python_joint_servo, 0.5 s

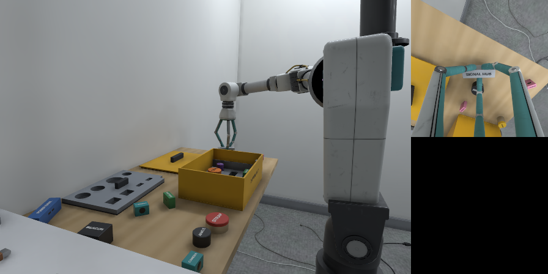R joints 116 76 -122 61 -80 81 -15, 517 -647 49, 0 -1 -100, -100 2 0, 23, tips 0 -16 198, 13 5 198, -21 12 199. Torso joints 281. Base. Camera 79 539 343, 42 -89 -19, -90 -43 2
arm.servo_j([2.019, 1.323, -2.134, 1.064, -1.402, 1.416, -0.270])
arm.gripper.move(0.023)
arm.move_thumb(0.000, -0.016, 0.198)
arm.move_index(0.013, 0.005, 0.198)
arm.move_middle(-0.021, 0.012, 0.199)
torso.move(0.281)
base.move(0.000, 0.000, 0.000)

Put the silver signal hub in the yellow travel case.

arm.servo_j([2.219, 1.449, -2.001, 1.490, -1.526, 1.695, -0.310])
arm.gripper.move(0.008)
arm.move_thumb(0.000, -0.011, 0.197)
arm.move_index(0.005, 0.005, 0.196)
arm.move_middle(-0.010, 0.005, 0.196)
